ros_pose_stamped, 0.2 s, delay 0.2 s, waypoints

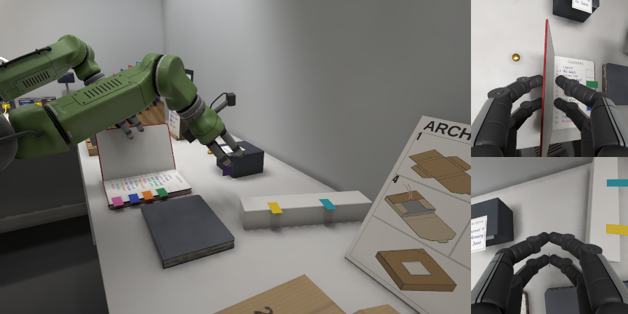R 639 -249 128, 63 -14 -77, -39 -91 -16, 0, tips 18 -7 146, 18 6 146, -18 6 146, -18 -7 146. L 544 74 137, 40 -36 -85, -24 -93 28, 15, tips 18 15 147, 18 -15 146, -18 -15 146, -18 15 146. Base. Camera 170 -738 379, 65 67 -35, 72 -69 2
right_pose: {position: {x: 0.6395, y: -0.2485, z: 0.1277}, orientation: {x: -0.915, y: 0.216, z: -0.342, w: 0.006}}
right_gripper: {position: 0.0000}
right_thumb: {thumb_x: 0.0184, thumb_y: -0.0067, thumb_z: 0.1463}
right_index: {index_x: 0.0184, index_y: 0.0062, index_z: 0.1464}
right_middle: {middle_x: -0.0184, middle_y: 0.0062, middle_z: 0.1464}
right_ring: {ring_x: -0.0184, ring_y: -0.0073, ring_z: 0.1462}
left_pose: {position: {x: 0.5439, y: 0.0743, z: 0.1368}, orientation: {x: 0.956, y: -0.089, z: 0.223, w: 0.165}}
left_gripper: {position: 0.0145}
left_thumb: {thumb_x: 0.0184, thumb_y: 0.0152, thumb_z: 0.1468}
left_index: {index_x: 0.0184, index_y: -0.0153, index_z: 0.1464}
left_middle: {middle_x: -0.0184, middle_y: -0.0146, middle_z: 0.1462}
left_ring: {ring_x: -0.0184, ring_y: 0.0148, ring_z: 0.1463}
base: {forward: 0.0000, left: 0.0000, turn_left: 0.000}

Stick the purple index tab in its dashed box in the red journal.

right_pose: {position: {x: 0.5925, y: -0.1593, z: 0.1075}, orientation: {x: -0.916, y: 0.208, z: -0.344, w: 0.026}}
right_thumb: {thumb_x: 0.0184, thumb_y: -0.0038, thumb_z: 0.1450}
right_index: {index_x: 0.0184, index_y: 0.0017, index_z: 0.1445}
right_middle: {middle_x: -0.0184, middle_y: 0.0015, middle_z: 0.1446}
right_ring: {ring_x: -0.0184, ring_y: -0.0031, ring_z: 0.1439}
left_pose: {position: {x: 0.5442, y: 0.0736, z: 0.1369}, orientation: {x: 0.956, y: -0.089, z: 0.224, w: 0.165}}
left_gripper: {position: 0.0149}
left_thumb: {thumb_x: 0.0184, thumb_y: 0.0154, thumb_z: 0.1468}
left_index: {index_x: 0.0184, index_y: -0.0148, index_z: 0.1463}
left_middle: {middle_x: -0.0184, middle_y: -0.0147, middle_z: 0.1464}
left_ring: {ring_x: -0.0184, ring_y: 0.0149, ring_z: 0.1466}
base: {forward: 0.0001, left: 0.0002, turn_left: 0.000}
